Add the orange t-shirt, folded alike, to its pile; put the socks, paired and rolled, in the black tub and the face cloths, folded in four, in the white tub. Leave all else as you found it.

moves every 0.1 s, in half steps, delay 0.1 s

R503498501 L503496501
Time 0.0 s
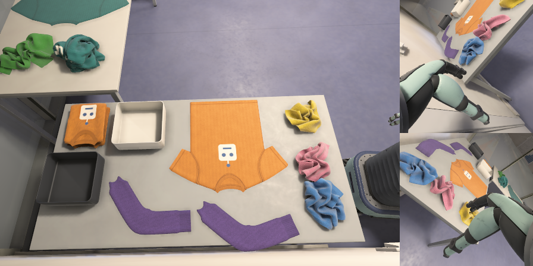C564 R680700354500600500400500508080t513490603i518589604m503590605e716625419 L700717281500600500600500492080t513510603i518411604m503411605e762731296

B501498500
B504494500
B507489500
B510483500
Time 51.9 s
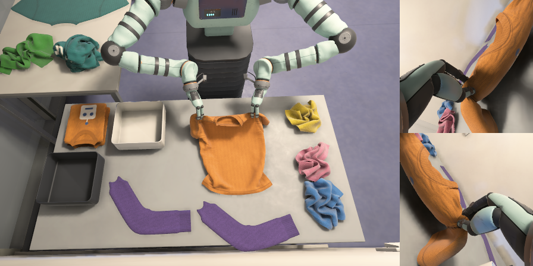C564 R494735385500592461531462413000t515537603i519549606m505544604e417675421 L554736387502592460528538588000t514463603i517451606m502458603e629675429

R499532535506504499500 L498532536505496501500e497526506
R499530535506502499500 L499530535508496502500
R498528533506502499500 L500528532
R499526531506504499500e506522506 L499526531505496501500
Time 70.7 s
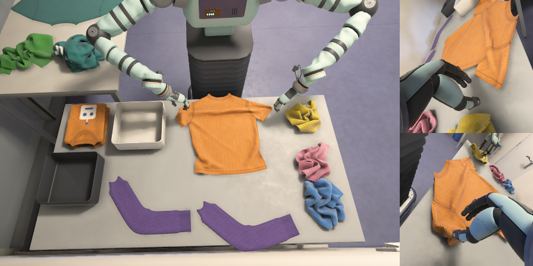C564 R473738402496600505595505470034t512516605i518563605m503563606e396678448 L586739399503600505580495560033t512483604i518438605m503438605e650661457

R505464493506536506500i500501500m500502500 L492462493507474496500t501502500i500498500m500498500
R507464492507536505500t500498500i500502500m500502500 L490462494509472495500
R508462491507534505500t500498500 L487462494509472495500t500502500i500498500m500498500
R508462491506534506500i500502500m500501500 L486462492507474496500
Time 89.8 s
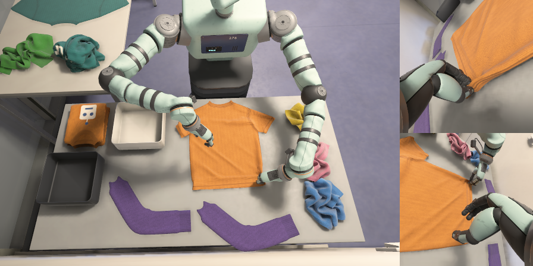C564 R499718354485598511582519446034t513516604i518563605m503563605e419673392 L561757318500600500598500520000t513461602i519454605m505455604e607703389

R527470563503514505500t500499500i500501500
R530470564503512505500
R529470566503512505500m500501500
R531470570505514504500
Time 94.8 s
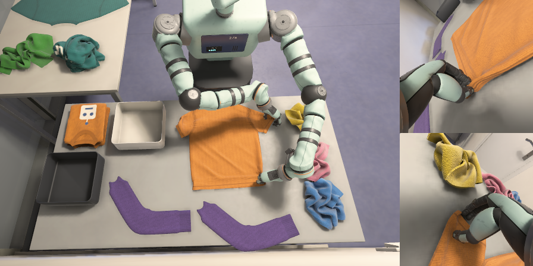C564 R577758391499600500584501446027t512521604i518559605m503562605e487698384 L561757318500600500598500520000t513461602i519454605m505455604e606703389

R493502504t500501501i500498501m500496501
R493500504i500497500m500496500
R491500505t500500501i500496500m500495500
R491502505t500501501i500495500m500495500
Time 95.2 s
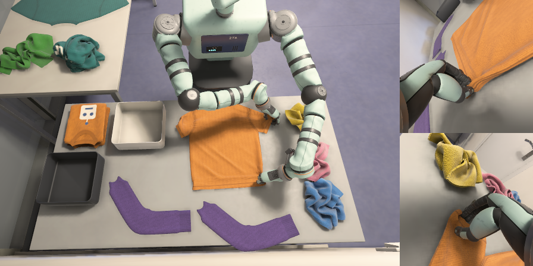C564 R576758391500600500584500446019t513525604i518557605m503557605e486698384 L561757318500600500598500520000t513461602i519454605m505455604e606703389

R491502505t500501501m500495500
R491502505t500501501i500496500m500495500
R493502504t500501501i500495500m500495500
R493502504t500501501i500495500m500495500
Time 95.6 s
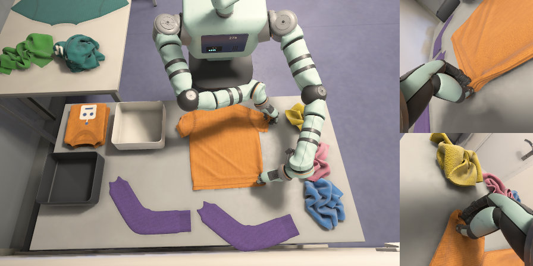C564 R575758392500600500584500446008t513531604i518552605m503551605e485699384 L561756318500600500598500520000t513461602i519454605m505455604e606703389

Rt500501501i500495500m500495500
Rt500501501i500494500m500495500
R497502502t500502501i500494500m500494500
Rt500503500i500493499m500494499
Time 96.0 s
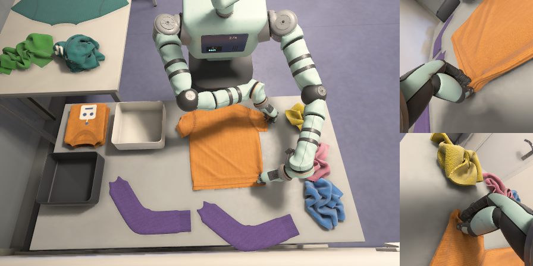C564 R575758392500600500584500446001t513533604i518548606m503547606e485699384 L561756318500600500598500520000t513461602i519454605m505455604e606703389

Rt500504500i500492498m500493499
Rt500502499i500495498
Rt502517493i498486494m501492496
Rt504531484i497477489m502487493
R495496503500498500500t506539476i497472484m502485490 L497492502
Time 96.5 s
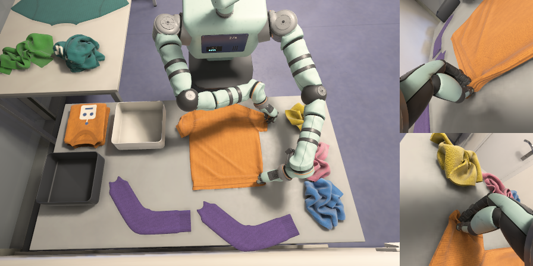C564 R575758392500600500584500446000t513533605i517545606m502544606e485698384 L561757318500600500598500520000t513461602i519454605m505455604e606703389

R492484502 L497486502
R489472501500496500500 L495482503
R488466500500494500500m502488493 L493482504e496486493
R489466501 L493482504e495486491
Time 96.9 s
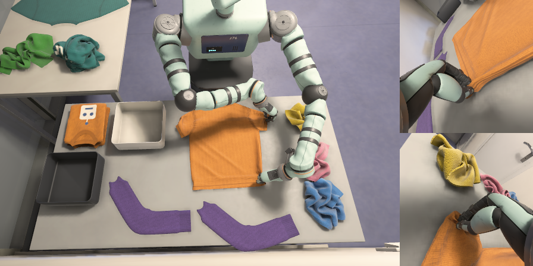C564 R573754392500600500585500448000t514534605i518544606m503541605e483697383 L561754318500600500598500520000t513461602i519454605m505455604e607703389

R489468501500496500500 L495482503
R491466501500494500500 L495482503
R491468501 L495482503
R491476501500498500500 L495486503
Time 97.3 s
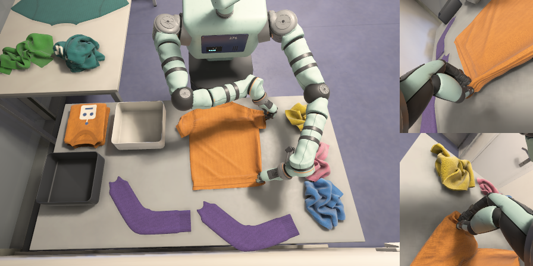C564 R571747392500600500587500451000t514534605i518544606m503540605e480691381 L560751318500600500598500520000t513461602i519454605m505455604e608700389

hold
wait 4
L498496504
hold
hold
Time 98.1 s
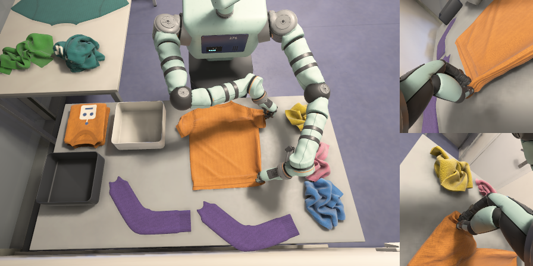C564 R571746392500600500587500452000t514534605i518544606m503540605e480690381 L559750318500600500598500520000t513461602i519454605m505455604e608699389

R480480502498494497500 L489490504497500495500
R466464501499490494500 L480482505497500490500
R459462501500488493500 L474478503496502489500
R459466501500488493500 L476482502494502490500
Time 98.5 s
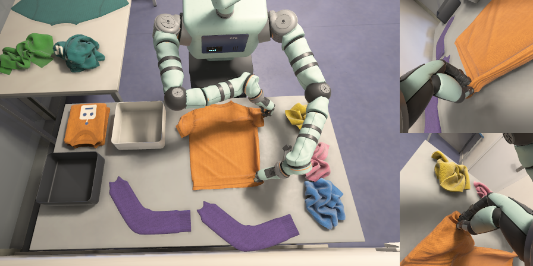C564 R565740391504600500590497457000t514534605i518544606m503540605e472688379 L556748318505600497598495519000t513461602i519454605m505455604e607697388

R462470501498488492500 L479484503494500490500
R462472501498488492500 L479484503494500490500
R461476500500490493500 L479486503494500490500
R461480500500490493500 L476486502494502490500
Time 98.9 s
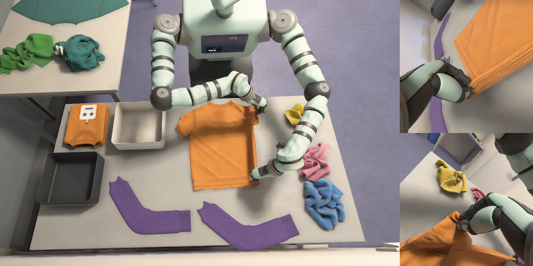C564 R557734391510600499593490465000t514534605i518544606m503540605e460686378 L552745318513599493597488519000t513461602i519454605m505455604e606694387

R460484502499488494500 L477490504494502490500
R460486502499488494500 L477492504493500488500
R461490500500488493500 L479492503493500488500
R461494500500488493500 L479494503496500489500
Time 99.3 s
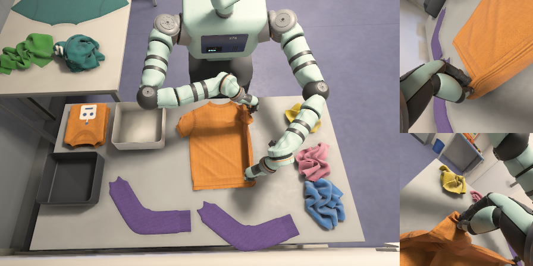C564 R549732391515599500595485474000t514534605i518544606m503540605e448686380 L548744318522597488596481519000t513461602i519454605m505455604e603692385

R459498501498488492500e443498514 L477496504495500491500
R457504502498488492500 L477500504495500491500
R455508503498488492500 L478500501494500490500
R453512502496488493500 L478502501494500490500
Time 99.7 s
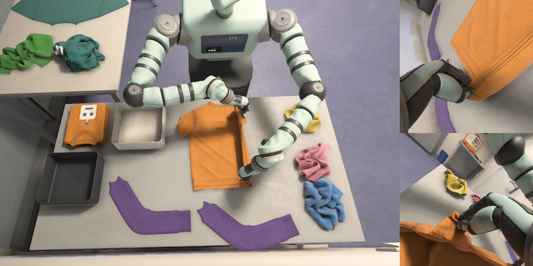C564 R541733391521598500596479482000t514534605i518544606m503540605e438686382 L543744318528595485595475520000t513461602i519454605m505455604e600691384

R453518502497488495500 L477504504495498491500
R454520501499488494500 L477506504495498491500
R456522500498488492500 L476506502495500491500
R457524502496486493500 L478506501495500491500
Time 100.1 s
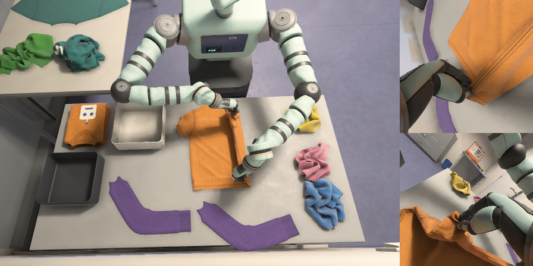C564 R529738390527596500596473492000t514534605i518544606m503540605e423687390 L538746318536592481592469522000t514461602i519454605m505455604e593691383

R458526503497486495500 L479508503495498491500
R462526501499488494500 L481508504495498491500
R466526501498488492500 L483508503495498491500
R471522503496488493500e488480507 L486508503495500491500
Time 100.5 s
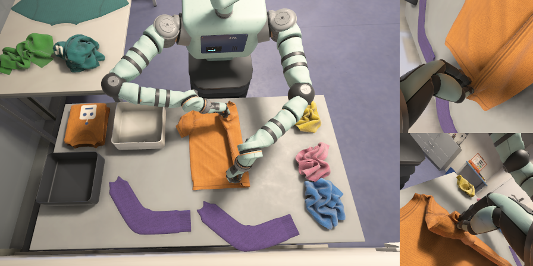C564 R520744390533594501594467502000t514534605i518544606m503539604e417683394 L533748318542588479590463525000t513461602i519454605m505455604e588691382

R476520502495490496500e485506511 L488508502495500491500
R479522503496490498500 L488508502498498492500
R481520504496492498500 L489508501499498494500
R484520504496492498500 L490510503497498495500
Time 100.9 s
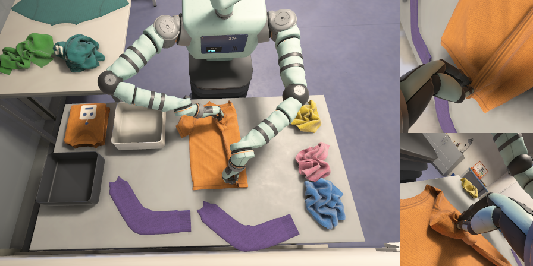C564 R515749390536593501593464509000t514534605i518544606m503539604e412687397 L531751318547585478587458526000t513461602i519454605m505455604e583691381

R486522503496492498500 L491512505497498495500
R488520502496492498500 L493510504500500496500
R495512503 L497504502501500497500
hold
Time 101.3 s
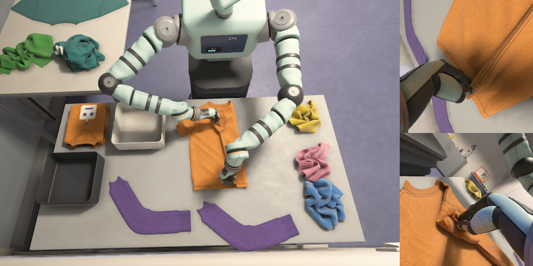C564 R512753390537593501592463514000t514534605i518544606m503539604e410695402 L529753318550583477585456527000t513461602i519454605m505455604e579693381

R502498503500500500500
hold
hold
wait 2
R504496502 L504498502
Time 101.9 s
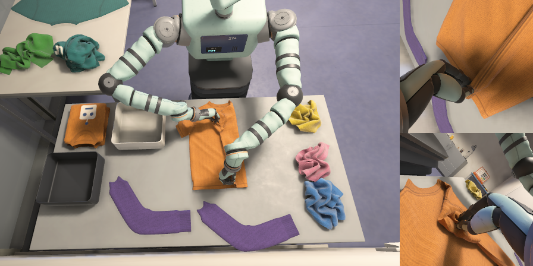C564 R512754390537593501592463514000t514534605i518544606m503539604e409695402 L529753318550583477585456527000t513461602i519454605m505455604e579693381

R506496503
hold
L502496503
R501498502
L502496503
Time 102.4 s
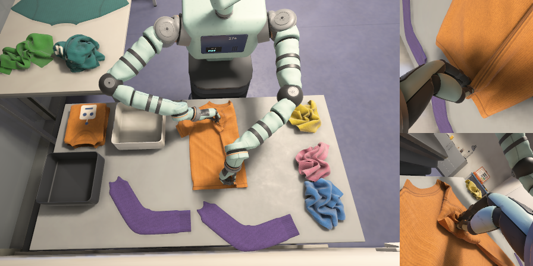C564 R513753390537593501592463514000t514534605i518544606m503539604e410695401 L529754318550583477585456527000t513461602i519454605m505455604e580693381

R506498503 L505498504
R516498504 L508500502
R523498503 L511500503
R520498502 L511498503
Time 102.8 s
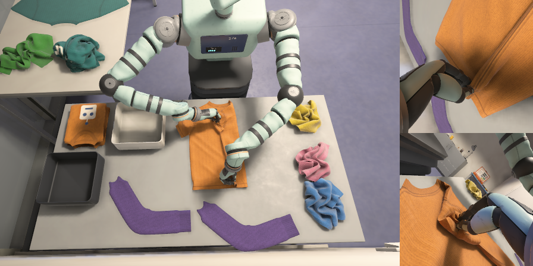C564 R515754390537593501592463514000t514534605i518544606m503539604e412695399 L530754318550583477585456527000t513461602i519454605m505455604e581693382

R515498503 L508498502
R511498503
R506498503t504534480i497475486m501491494 L502496503t504475485i497520489m499509496
Rt501520490i498486493m501498497 Lt502488494i498512495m499504498
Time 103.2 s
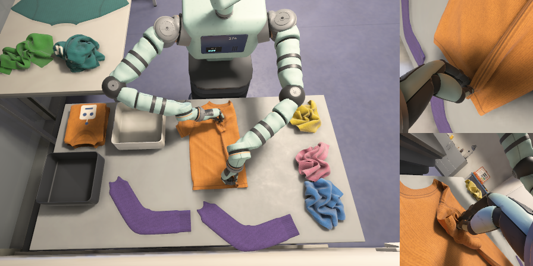C564 R517754390537593501592463514000t514534605i518544606m503539604e414695398 L531754318550583477585456527000t513461602i519454605m505455604e581693382

Rt499503498i499500498m500506500 Lt500503501i499501499m499498501
Rt498496500i499505500m499509501 Lt499509503i499497501m499496502
Rt497495500i496505499m500508501 Lt499510503m499496502
Rt498494501i497504500m500507501 Lt499509502i499498500m499497501
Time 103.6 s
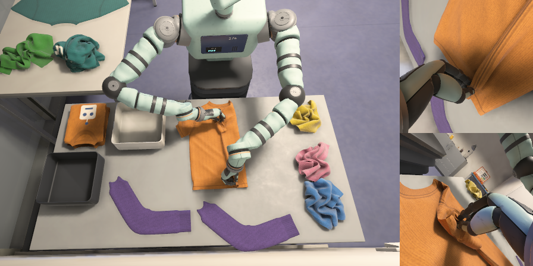C564 R517754390537593501592463514000t514534604i519546605m503545605e414695398 L531754318550583477585456527000t513464603i518452605m504453605e581693382

Rt499497500i499502500m500502500 Lt500504501m499499500
Rt500499500 Lt500501500
R499496503t500497500i501503500m500502500 Lt500502500i500497500m500497500
Rm500502500 L499494503
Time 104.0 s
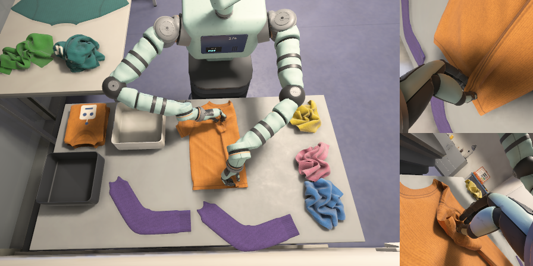C564 R517754390537593501592463514008t513529604i517550605m503550605e414695398 L531754318550583477585456527008t512472605i517451605m503451605e581693382

R497496502t500494500i500505500m500505500 L498494504t500504500i500495500m500495500
R495496503t500496500 L497494502t500504500i500496500m500496500
R492492502t500496500i500504500m500504500 L495490503t500504500i500496500m500496500
R489488501 L493484504e488488500
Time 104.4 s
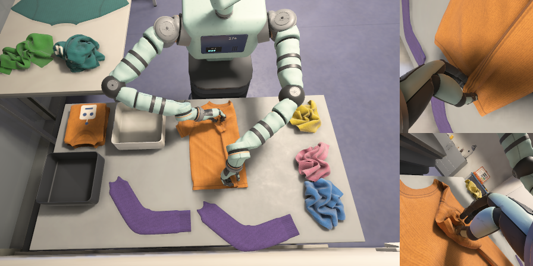C564 R516754390537593501592463514018t512524604i518554605m503555605e412695399 L530754318550583477585456527017t512475605i517446605m503446605e581693381

R485482502t500497500i500503500m500503500 L489480504t501503500i500497500m500497500
R478478501m500502500 L485472506
R475476501t500497500i500502500m500502500 L484468509t500503500i500497500m500497500
R476472498 L489468509t500502500
